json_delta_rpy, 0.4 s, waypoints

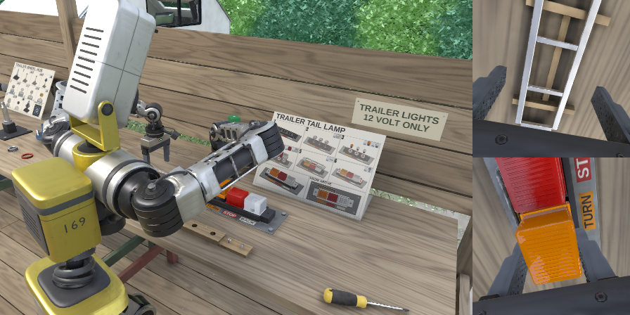R 464 21 899, 6 7 -100, -98 -21 -7, 49. L 400 309 893, 0 0 -100, -98 -21 0, 94. Base. Camera -264 -707 1514, 66 60 -44, 68 -73 3

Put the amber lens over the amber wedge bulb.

{"right": {"position": {"x": 0.8, "y": -1.1, "z": -8.1}, "grip": 0.36}, "base": {"forward": -0.1, "left": -0.1, "turn_left": 0.0}}
